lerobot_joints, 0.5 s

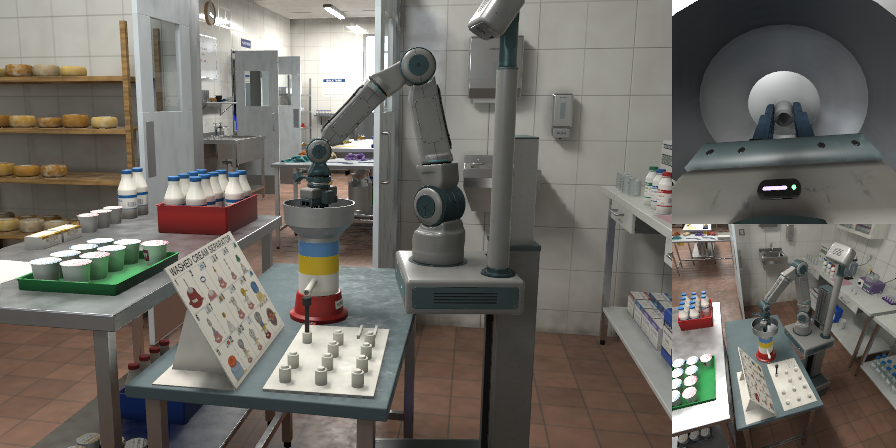R joints 47 7 47 132 -7 44 43, 397 -15 255, 0 0 -100, -62 -78 0, 25. Torso joints 520. Base. Camera 325 1827 609, 1 -98 -18, -100 -1 0
{"j1.pos": 47.2, "j2.pos": 6.8, "j3.pos": 47.0, "j4.pos": 131.6, "j5.pos": -7.3, "j6.pos": 44.0, "j7.pos": 43.5, "grip.pos": 23, "t1.pos": 519.6, "forward.pos": 0.0, "left.pos": 0.0, "turn_left.pos": 0.0}

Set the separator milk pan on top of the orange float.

{"j1.pos": 47.2, "j2.pos": 6.8, "j3.pos": 47.0, "j4.pos": 131.6, "j5.pos": -7.3, "j6.pos": 44.0, "j7.pos": 43.6, "grip.pos": 48, "t1.pos": 519.5, "forward.pos": 0.0, "left.pos": 0.0, "turn_left.pos": 0.0}
